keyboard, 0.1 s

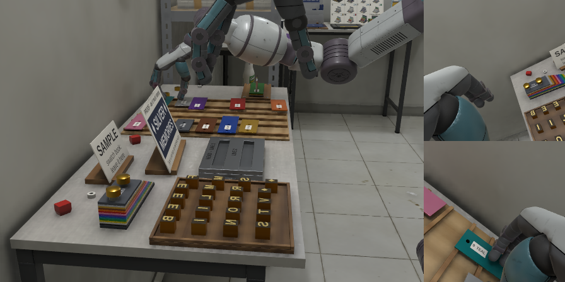R -128 372 1485, 2 100 7, -100 1 7, 36, tips 22 31 153, 30 87 154, 6 88 154. L 61 124 644, 0 100 0, 100 0 5, 119, tips 22 14 152, 30 -130 154, 6 -130 154. Base. Camera 415, 0 34 94, 100 0 0

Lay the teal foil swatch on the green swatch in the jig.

R> a7 r2 w3 k1 e1 j1 z10 thumb 0 -3 0 index 0 2 0 middle 0 2 0
